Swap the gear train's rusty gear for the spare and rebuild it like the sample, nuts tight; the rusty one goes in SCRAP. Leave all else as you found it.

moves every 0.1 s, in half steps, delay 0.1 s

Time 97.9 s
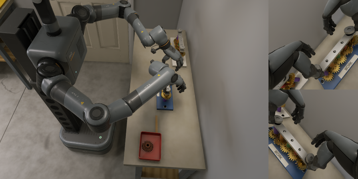C556 R553714397500600499597501523067t514499623i527583625m506583625r484583621e470665329 L557715437500600500406500534066t522500623i527417625m506417624r484417621e484677521

R539502493t505512501 L534502479t494491500
R529504468t501508500 L514502457500502500500t496492500
R506500456t498504500 L490498455t499493500
R488496459500502498500t496501500 L471496463t504494501
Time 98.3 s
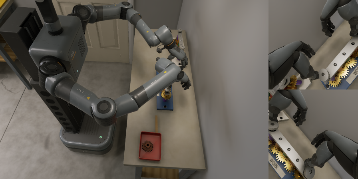C556 R560715397499600499597501523054t522513624i527583625m506583625r484583621e471665330 L563716435499600500406500534057t509490623i527417625m506417624r484417621e487678516

R473498469t494496500 L460496480t508500501
R462500481t494491500 L456500498502500500500t508507501
R458502502t496487500 L464502519t507514501
R463500527t499486500 L479502538t503518501
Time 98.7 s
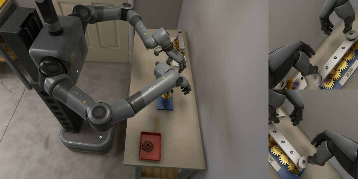C556 R556715390500600499598500522049t515517623i527583625m506583625r484583621e466664325 L557715430500600500407500536043t518476623i527417625m506417624r484417621e486678518

R484498545500498500500t501490500 L502504548500498500500t499518501
R506500551t503495500 L522504546t494514500
R525502538t505501500 L537504531500498500500t489507499
R536502519t505507501 L540504506t489496500
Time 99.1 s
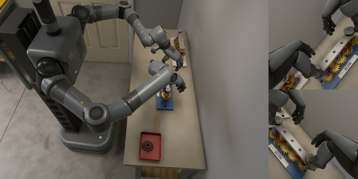C556 R553715397500600499597500523067t514499623i527583625m506583625r484583621e470664329 L557715437500600500406500534068t523502623i527417625m506417624r484417621e484678521

R539502493t502510500 L530502479t494492500
R527502470t500509500 L514502459500502500500t498492500e519496472
R508498457t498507500 L490498455t501491501
R490498455t497504500 L471496461t506491501
